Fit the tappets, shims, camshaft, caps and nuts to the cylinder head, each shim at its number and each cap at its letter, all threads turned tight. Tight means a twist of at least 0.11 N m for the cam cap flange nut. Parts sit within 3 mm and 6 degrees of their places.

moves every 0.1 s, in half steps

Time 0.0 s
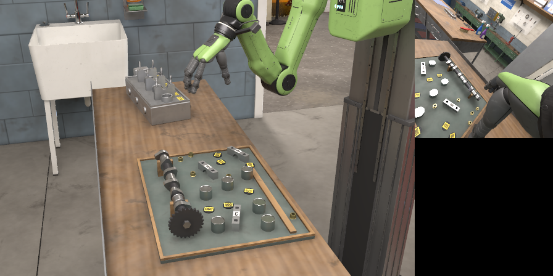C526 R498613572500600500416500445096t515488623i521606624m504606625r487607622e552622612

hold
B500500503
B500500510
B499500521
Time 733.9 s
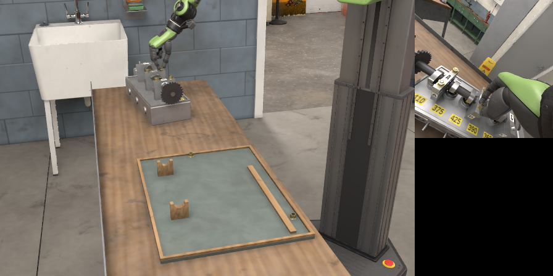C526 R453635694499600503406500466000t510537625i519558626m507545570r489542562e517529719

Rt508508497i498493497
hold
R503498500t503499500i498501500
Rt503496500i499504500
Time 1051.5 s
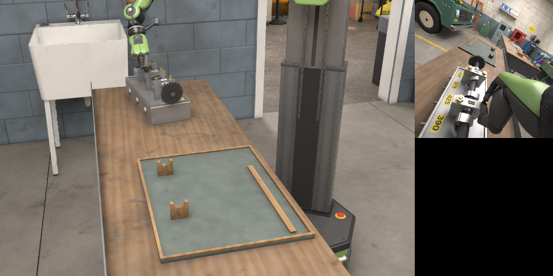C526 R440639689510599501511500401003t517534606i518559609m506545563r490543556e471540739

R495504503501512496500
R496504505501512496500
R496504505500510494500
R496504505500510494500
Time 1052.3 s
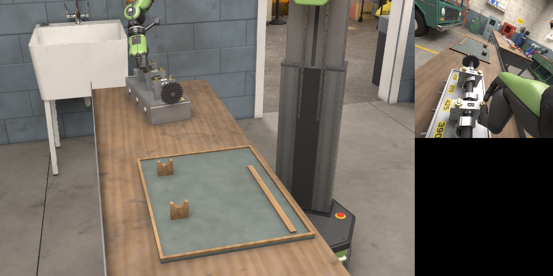C526 R440639689517599499497500400003t517534606i518559609m506545563r490543556e471541741

R496504505500512494500
R497504503500510494500
R497504503500510494500
R497504503500510494500
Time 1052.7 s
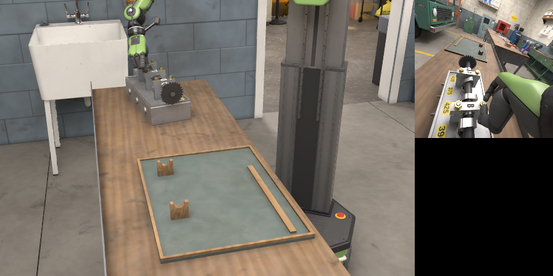C526 R440639689521598498489500401002t517534606i518559609m506545563r490543556e471542742

R497504503500510494500
hold
hold
R499502504500502500500
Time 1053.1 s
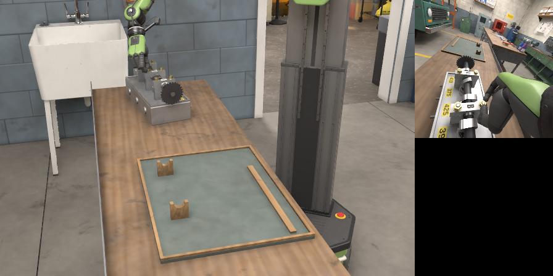C526 R440639689523597497486500401002t517534606i518558609m506545563r490543556e472542742

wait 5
R500502503500500500500
R503502503500500497500t503513493i504484489
Rt501505498i501493497
Rt500499500i500501500
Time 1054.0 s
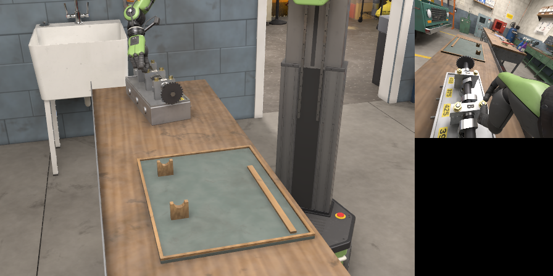C526 R440639689524597496486500401002t517534606i518559609m506545563r490543556e472542743

Rt500498500i500502500
R503502503500500500500t500496500i500504500
Rt500495501i499504500
Ri499506499m500499505r500499504
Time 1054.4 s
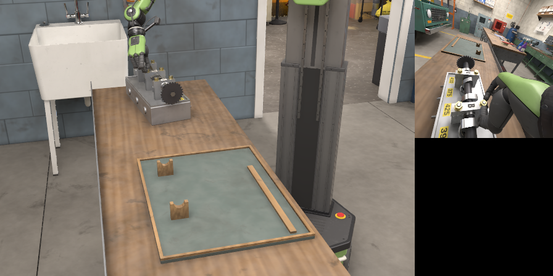C526 R440640689524597496486500401008t517531606i518562609m506545563r490543556e472542743

Rm500498507r500499505
Ri500502499m500499508r500499505
Rm500500506r500499505
Rt501500500i500499500m500501504r500499505
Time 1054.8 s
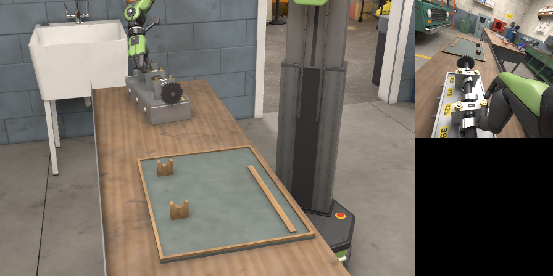C526 R440640689524597496486500401011t517529607i517566608m506543571r490541562e472543743

Ri500499500
Rm500500502
Rm500500501
R500490500e500490500
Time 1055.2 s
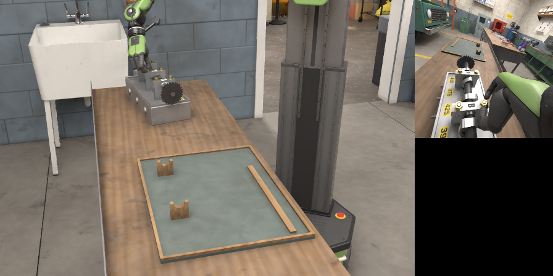C526 R440640689524597496486500401011t518529607i517566608m506543574r490540566e472543743

R500474500e500474500
R501458498e498460499
R503450500e498454499
R503450500e500454500
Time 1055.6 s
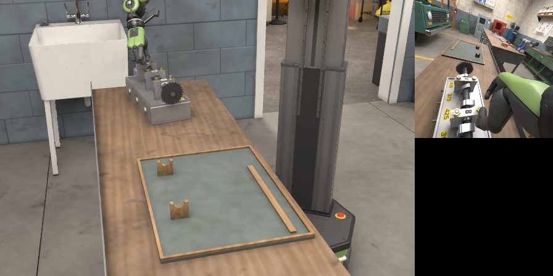C526 R440631689524597496486500401011t518529607i517566608m506543574r490540566e472535742

R502458501e502456501
R502476501e502472501
hold
hold
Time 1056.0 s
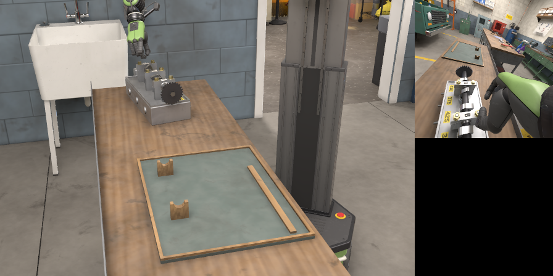C526 R440627689524597496486500401011t518529607i517566608m506543574r490540566e472529743

hold
hold
hold
hold
R501502498500494506500
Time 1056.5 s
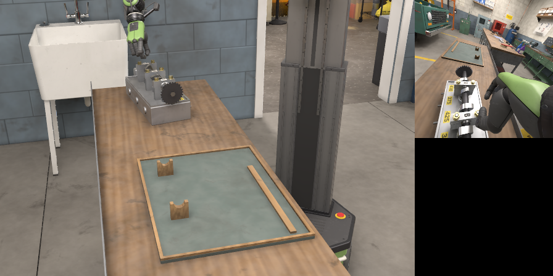C526 R440627689523597496486500401011t518529607i517566608m506543574r490540566e472529743

R503508500498484514500
R506514500498474524500
R506518500495468530500
R506520500497462534500
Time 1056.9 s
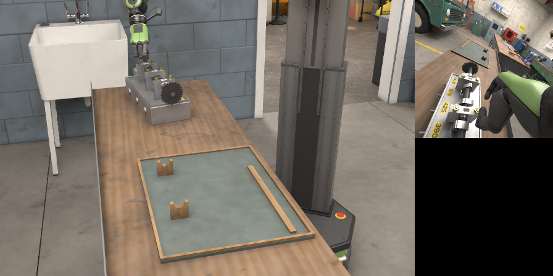C526 R440630689506600497506497400011t518529607i517566608m506543574r490540566e472530743

R506518500497460534500
R504516498498464533500
R504514498496470529500
R504508498499478520500
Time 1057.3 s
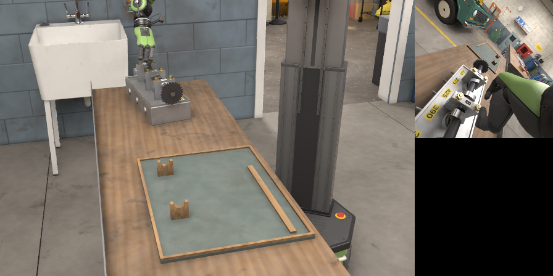C526 R440633689485599494531499405011t518529607i517566608m506543574r490540566e472530744

R501504498499488510500
hold
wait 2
R500502500500500500500
R500514500e500514500
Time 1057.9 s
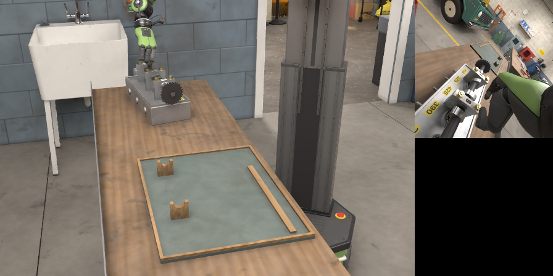C526 R440634689482598494534500406011t518529607i517566608m506543574r490540566e472531744

R501528498e500528500
R501532498e500532500
R500522500e500522500
R500506500
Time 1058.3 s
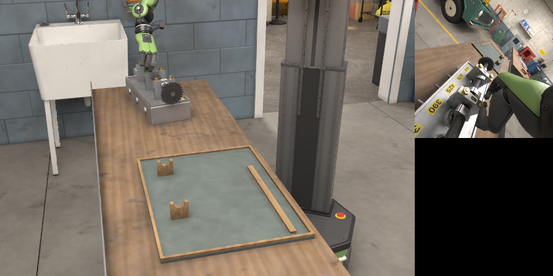C526 R440639689482598494534500406011t518529607i517566608m506543574r490540566e472536744

hold
hold
hold
hold
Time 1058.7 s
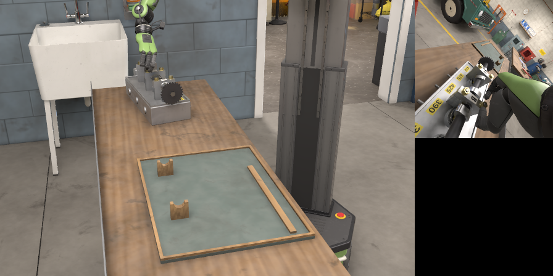C526 R440639689482598494534500406011t518529607i517566608m506543574r490540566e472536744

R499502502
R499502502499500502500t500504500i501496500
Ri501495500
Rt500504500
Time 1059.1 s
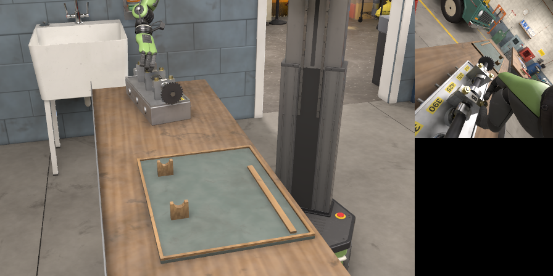C526 R440639689481598493534500406006t518532607i518562608m506543574r490540566e472537745

Ri500495500
Rt500502500i500495500
Ri500497500
Ri500501500
Rt500505496i501494496m500500499r500500499
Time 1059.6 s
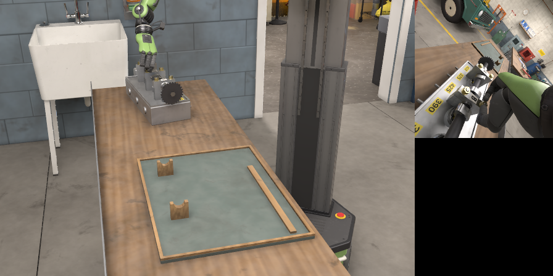C526 R440639689481598493534500406003t518534607i518560608m506543574r490540566e472536745

Rt501511493i502487492m500500497r500500497
R500500500t502516490i504482489
Rm500500497r500500497
Rt502516491i504481488m500500497r500500497
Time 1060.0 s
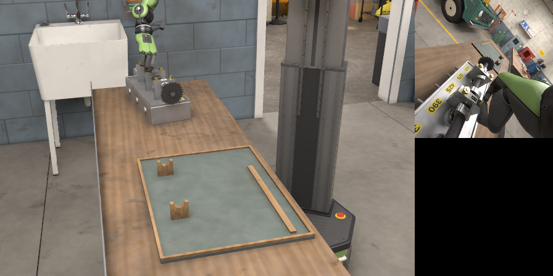C526 R440639689481598493534500406001t518535606i518559608m506543571r490541562e472536745

Rm500500497
Rm500500497r500500497
Rm500500497r500501497
R499500502501502498500
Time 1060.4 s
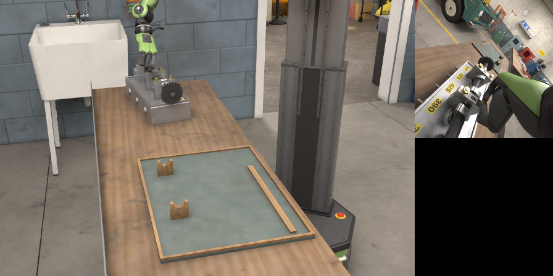C526 R440639689482598493534500406001t518535606i519559609m506544567r490541559e472536744

R499500502502512494500m500500497r500501497
R497500500503524490500
R496500502503528487500
R494502500502528486500m500501498r500501499
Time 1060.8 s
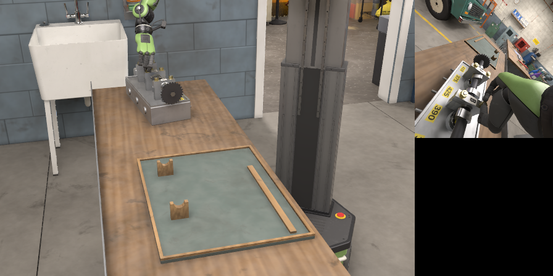C526 R440639689489599498520500402002t517535606i519559609m506544564r490542556e472536744

R494502500502522489500
R493502502501516493500
R493502502501512496500
R493502502501512496500
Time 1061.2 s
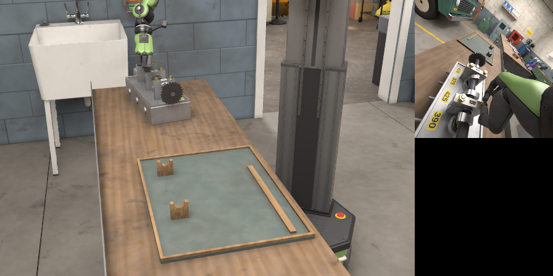C526 R440639689494600499509500400002t516534606i519559608m506545563r490543556e472536744

R493502502501512496500
R492502503501510496500
R492502503501510496500
R492502503501512496500t505517490m500501500
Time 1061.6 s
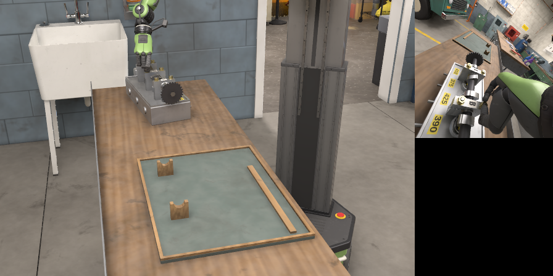C526 R440639689498600500503500400003t515534606i519559608m506545563r490543556e472536744

R492502503501512496500
R492502503500512494500
R492502503500512494500
R492502503500512494500
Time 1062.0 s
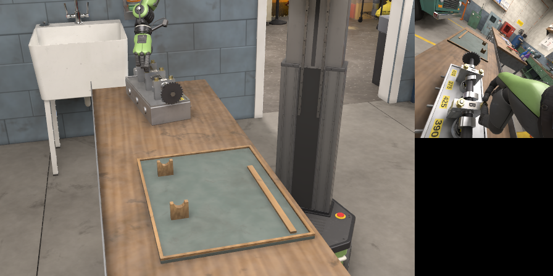C526 R440639689501600500496500400003t515534606i519559608m506545563r490543556e472536744

R490502505500512497500t507518490
R490502505500512497500
R490502505500512494500
R490502505500512494500
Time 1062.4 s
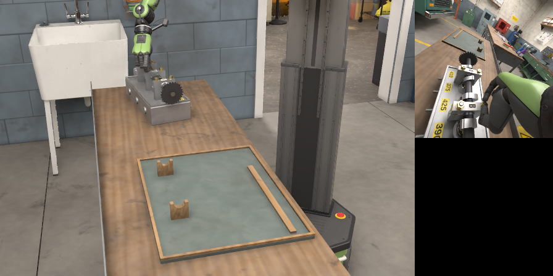C526 R441639689505600499488500401003t515534606i519559609m506545563r490543556e472537745

R490504505500510497500
R490502505500508497500
hold
hold
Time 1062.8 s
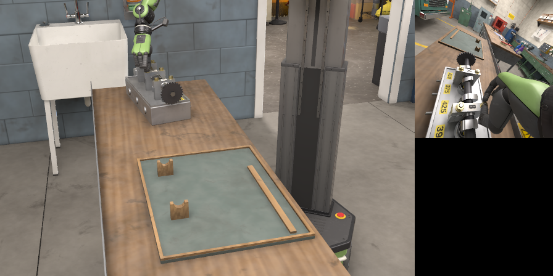C526 R441639689507600499485500401003t515534607i519559609m506545563r490543556e472537745

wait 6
R493504505t508518489
R495504503t506514493i502486491
Rt502505498i500495498
Rt499499500i501501500
Rt499498500i501502500
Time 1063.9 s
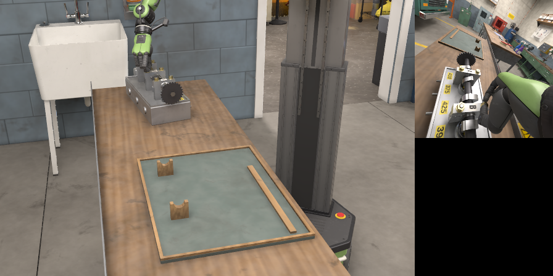C526 R441639689507600499485500401004t517534607i519559609m506545563r490543556e473537745

R493502505t499496501i501504500
R497500503500500497500t499495501i500504500
Rt501497500i499505500m500499505r500498504
Ri498504499m500498507r500497506
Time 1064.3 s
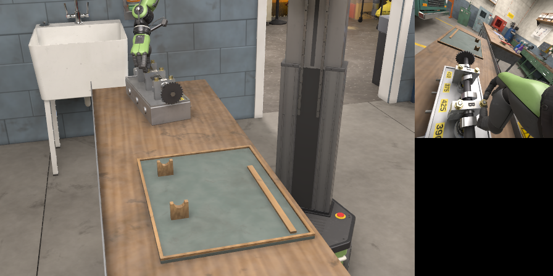C526 R440640690508600499484500401011t516529607i519564609m506545564r490542556e473537745

R501500498i498502499m500498507r500497507
Ri499500499m500500506r500499506
Rt501500500i500499500m500500505
Ri500499500r500501503
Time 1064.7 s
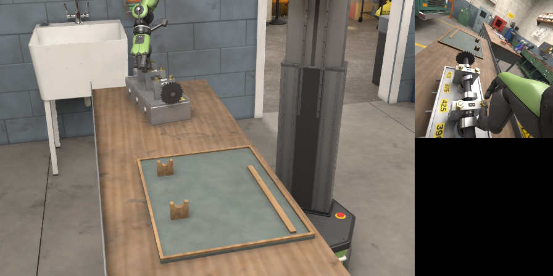C526 R440640690508600499484500401011t517529607i517566608m506544571r490539564e472537745

hold
hold
R501494498
R500482500e500482500
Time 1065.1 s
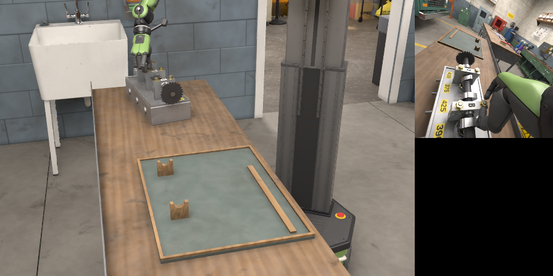C526 R440639689508600499484500401011t517529607i518565608m506543574r490540566e472537745

R502470501e502470501
R502466501e502466501
R503476500e502476501
hold
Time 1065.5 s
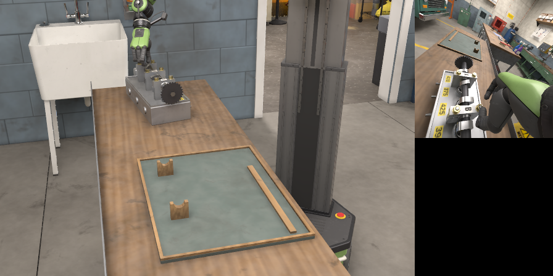C526 R440633689508600499484500401011t517529607i518565608m506543574r490540566e473531745

hold
hold
hold
hold
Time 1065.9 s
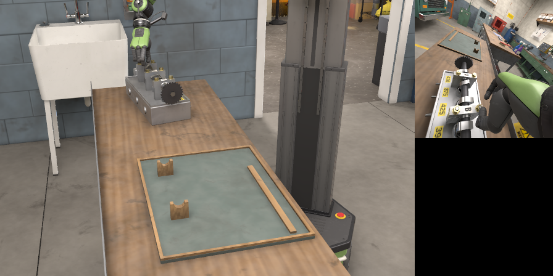C526 R440633689508600499484500401011t517529607i518565608m506543574r490540566e472531745

R504498498500498500500
R509494489499488504500
R521490473499470510500
R539482455500452516500
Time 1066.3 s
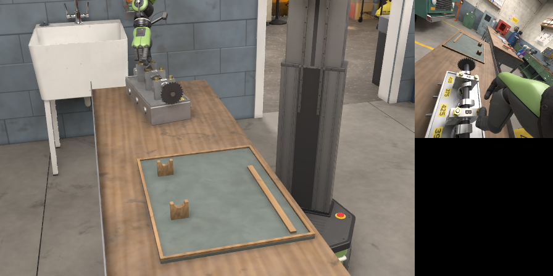C526 R442632687505600499494499400011t517529607i518565608m506543574r490540566e472529744

R555476442500436518500
R568474437496424520500
R572474441493422520500
R569476451493428518500
